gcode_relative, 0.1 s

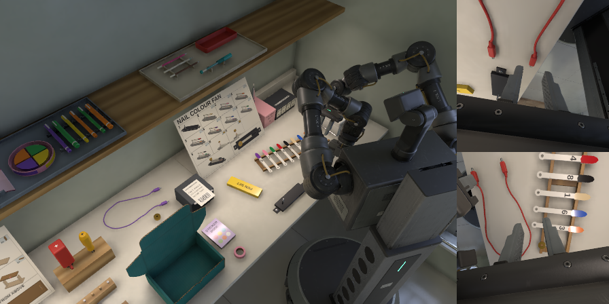R 439 54 887, -19 29 -94, 84 55 0, 30. L 269 74 817, -27 37 -89, -81 -59 0, 30. Base. Camera -581 757 2030, 65 -17 -74, -25 -97 0

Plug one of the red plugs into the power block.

T2 G91 G1 X-1.4 Y1.5 Z-3.1
